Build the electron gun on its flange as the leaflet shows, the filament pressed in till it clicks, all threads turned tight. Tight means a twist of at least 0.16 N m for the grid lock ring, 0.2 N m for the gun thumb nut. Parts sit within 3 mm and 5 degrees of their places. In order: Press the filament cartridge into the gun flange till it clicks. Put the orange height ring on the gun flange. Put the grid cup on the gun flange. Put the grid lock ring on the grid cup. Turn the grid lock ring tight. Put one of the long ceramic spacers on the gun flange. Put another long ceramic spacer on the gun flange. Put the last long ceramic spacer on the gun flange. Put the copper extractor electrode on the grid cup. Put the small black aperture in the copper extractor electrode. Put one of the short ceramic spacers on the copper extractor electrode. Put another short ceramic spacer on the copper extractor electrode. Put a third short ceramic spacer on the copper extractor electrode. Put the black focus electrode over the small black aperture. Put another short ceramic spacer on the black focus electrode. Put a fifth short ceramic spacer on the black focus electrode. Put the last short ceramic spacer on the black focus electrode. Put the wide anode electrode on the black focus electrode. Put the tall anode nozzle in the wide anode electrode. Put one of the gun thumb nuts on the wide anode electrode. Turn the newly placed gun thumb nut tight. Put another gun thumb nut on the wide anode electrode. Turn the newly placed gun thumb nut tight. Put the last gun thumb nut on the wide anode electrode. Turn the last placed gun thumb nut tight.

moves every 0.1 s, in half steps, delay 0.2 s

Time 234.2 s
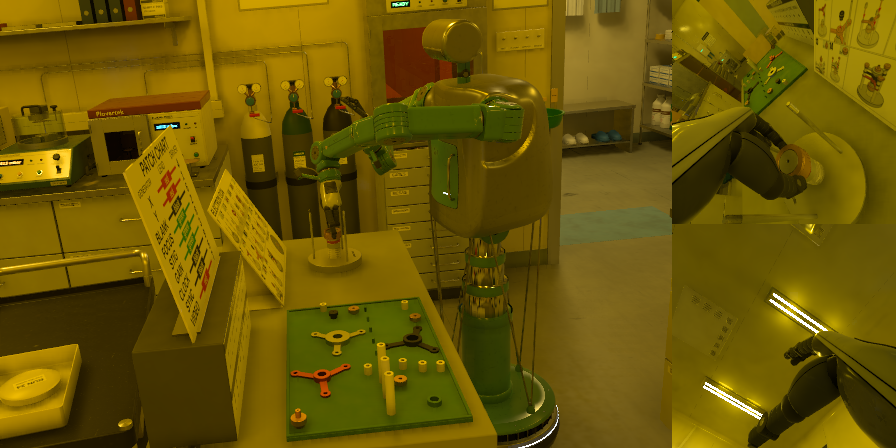C518 R496584791410463477535407509096t515488623i521606624m504606625e539605870 L486647696501600501484499599027t516483624i515426625m506455563e530572675

hold
hold
hold
Le501516488
Le502534481
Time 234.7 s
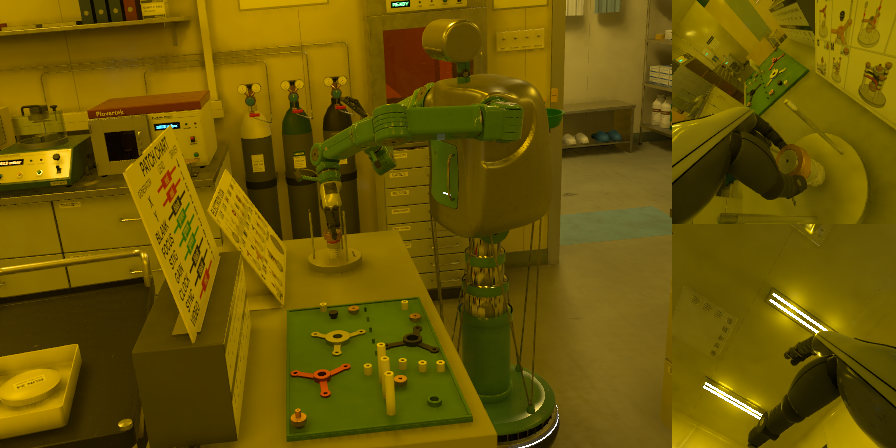C518 R497584791410463477535407509096t515488623i521606624m504606625e539605870 L486647696502600499484501599027t516483624i515426625m506455563e530572676

Le502538484
L500500500e504538485
Lt500483497
hold
L500498500
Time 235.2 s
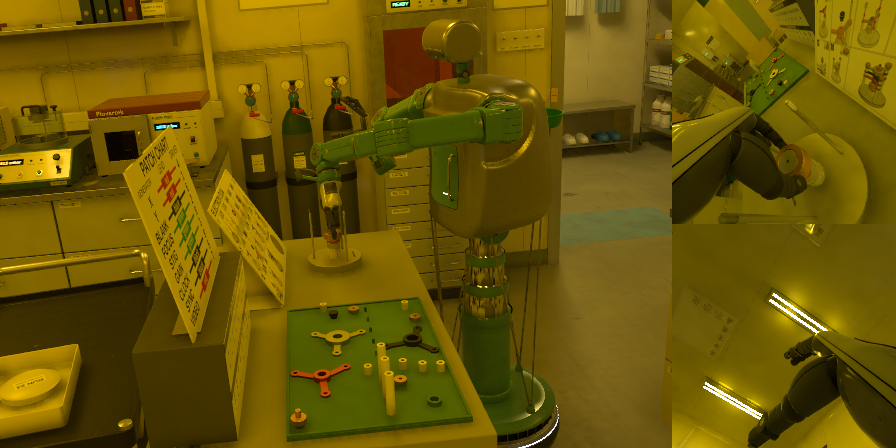C518 R497584791410463477535407509096t515488623i521606624m504606625e538605870 L486647696502600500484501599027t516483624i515426625m506455563e530581672

hold
hold
L500506500
L500512500500500503500t502481496i502518496
L500514500
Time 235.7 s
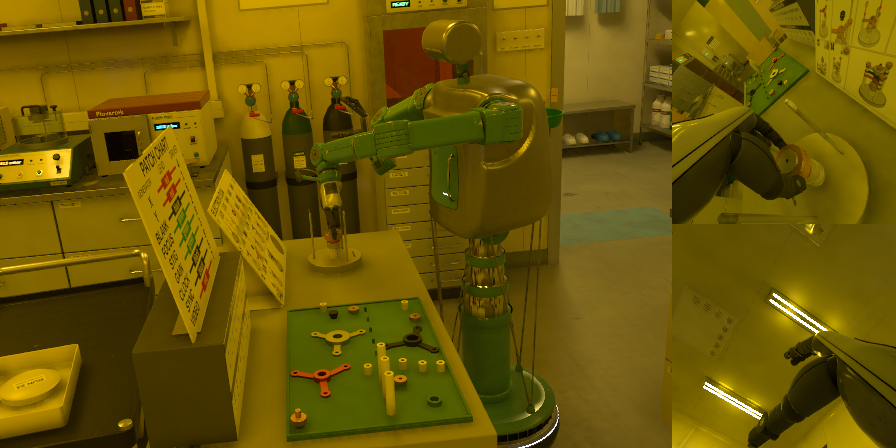C518 R497584791410463477535407509096t515488623i521606624m504606625e538605870 L486647696502600499484501599027t515483624i515426625m506455563e530581672

L501512498500504503500
L500508500500516500500t502481496
L500504500500534500500
L501502498500562500500
L501502498500586500500
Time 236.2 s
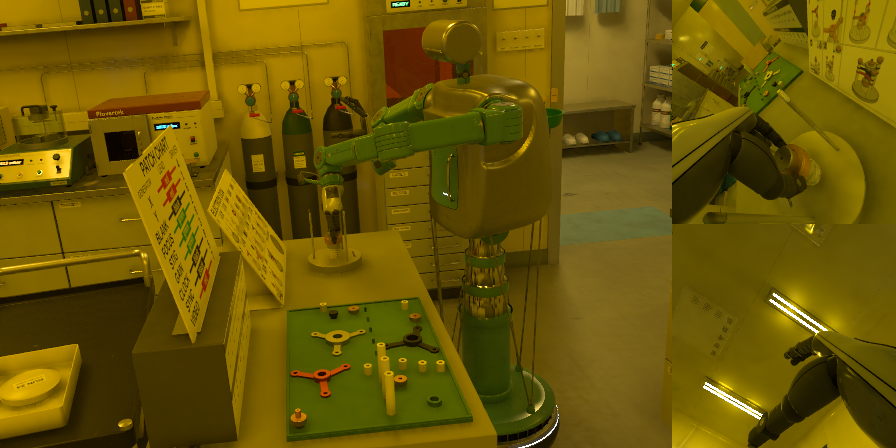C518 R497584791410463477535407509096t515488623i521606624m504606625e538605870 L486650696500600499496501600026t516482624i515426625m506455563e531581670

L501502498501598498500e524466440
L500502500501600498500
L501502498500602500500
L501502498500602500500e543476429
L501500498501600498500t499481496i502519496
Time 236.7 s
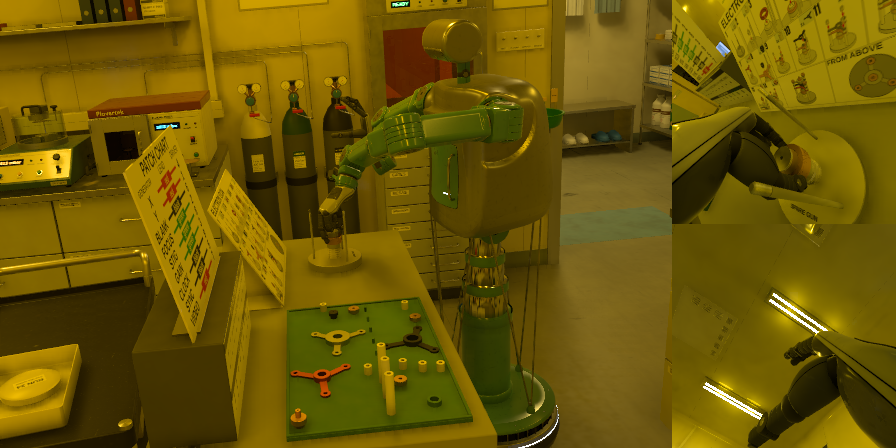C518 R497584791410463477535407509096t515488623i521606624m504606625e539605870 L486650696500600499574501567026t516482624i515426625m506455563e538574654

L501502498501600498500
L501502498501602498500e547486443
L502502497501598498500
L502502497501580498500
L502500497501562498500e516490487
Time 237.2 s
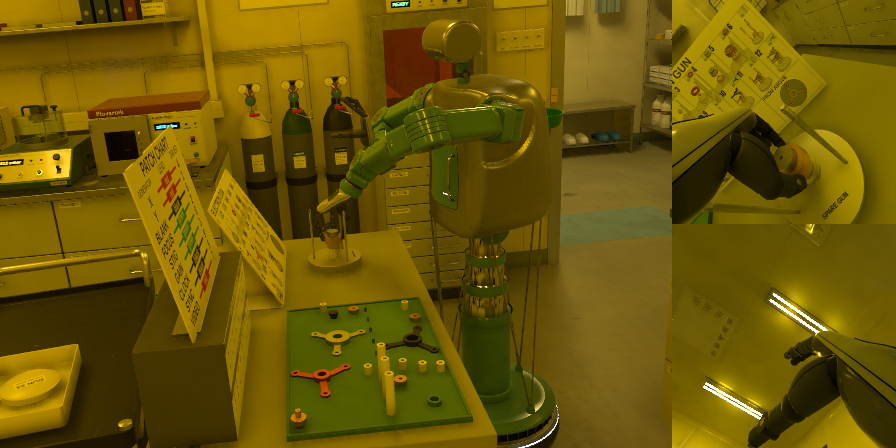C518 R496584791410463477535407509096t515488623i521606624m504606625e538605870 L486650696500600499597499475026t516481624i514425625m506455563e549570639

L502502497500552500500e510502490
L501502496500550500500e509516489
L501502496501550498500e505528491
L500502497501550498500
L500500497501550498500
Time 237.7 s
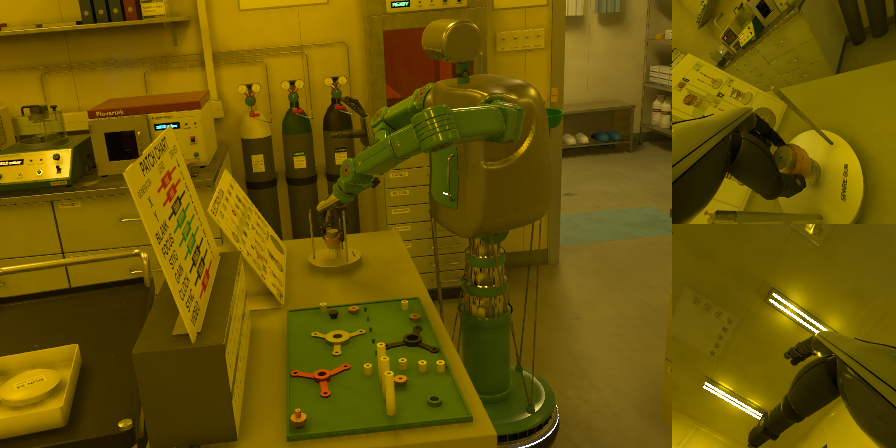C518 R496584791410463477535407509096t515488623i521606624m504606625e538605870 L486650697500600499576500435026t515481624i514425625m506455563e552571636

L500500497498554499500t499483497
L500502497498570499500e489566511
L500502497500586497500
L499502494501596498500
L500500497501600498500
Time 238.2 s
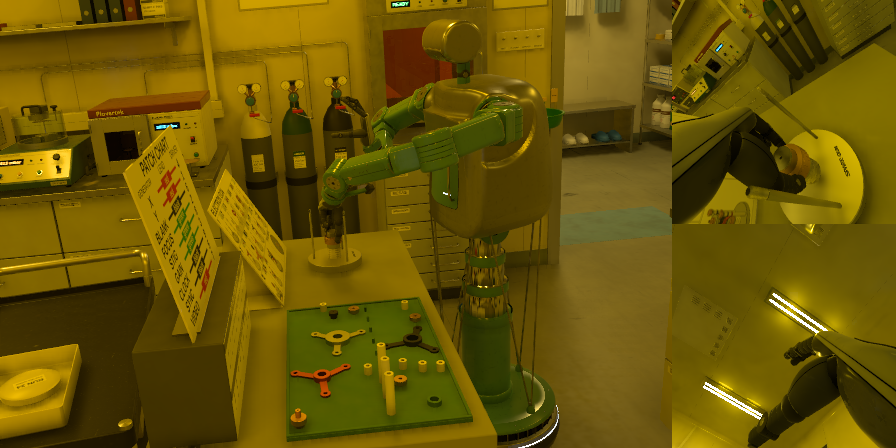C518 R497584791410463477535407509096t515488623i521606624m504606625e538605870 L486650696500600499527499404026t515481624i514425625m506455563e550585638

L500500497500602497500e438512589
L500500497498598499500
L498500499500578500500
L498500499498552499500
L500500500498526499500
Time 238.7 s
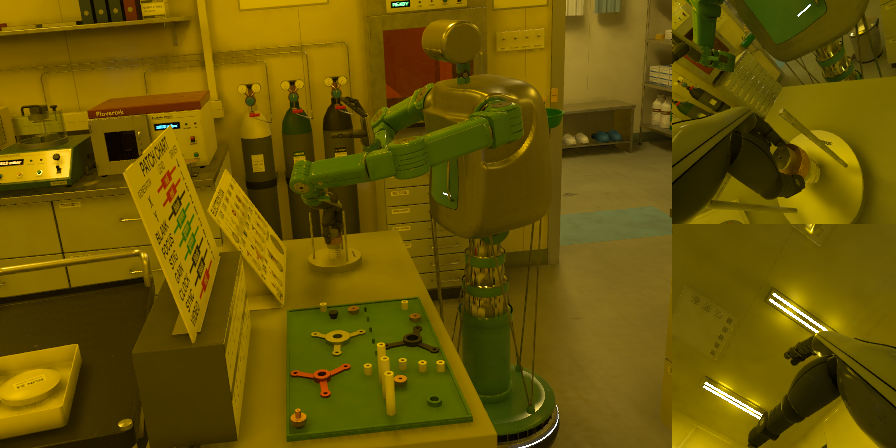C518 R496584791410463477535407509096t515488623i521606624m504606625e538605870 L486650696500600501444500417026t514481624i514425625m506455563e536590659

hold
hold
Lt501486498i503517497
L498502499t500495499i501506499
Lt500501500i500499500
L500502497500498500500t500501500i499499500
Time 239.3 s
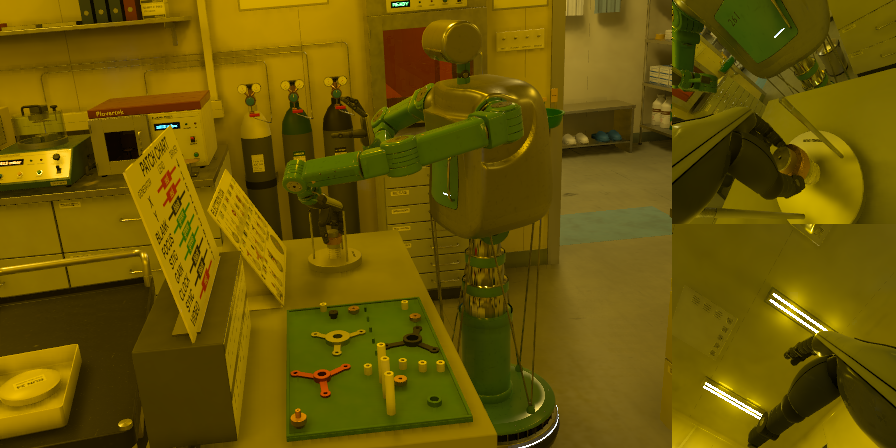C518 R497584791410463477535407509096t515488623i521606624m504606625e538605870 L486650696500600500435500424026t514482624i515425626m506455563e534590664

L500502500500486500500t500502500i499499500
L500500500500466500500t500502500i500499500
L500500500499438502500t500505500i500496500m500500501e536492429
L501500498499414502500t501505500i501495500m500501505
L501500498502402501500m500500506e559486406
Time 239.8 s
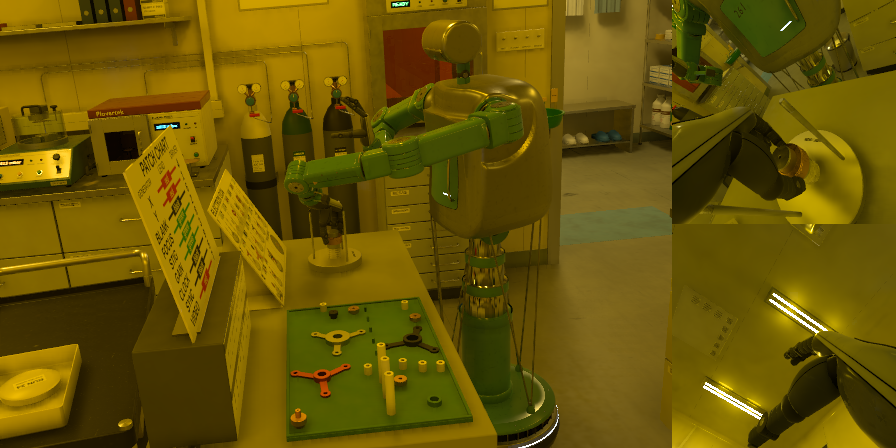C518 R496584791410463477535407509096t515488623i521606624m504606625e538605870 L486650696500600499450500414030t514484624i514422626m506455563e538589656

L500500500503400500500i501499500m500500506
L500498500502402501500m500500506
L500498503502404501500e541450454
L502498501502420501500m500500503
L500498500502440501500
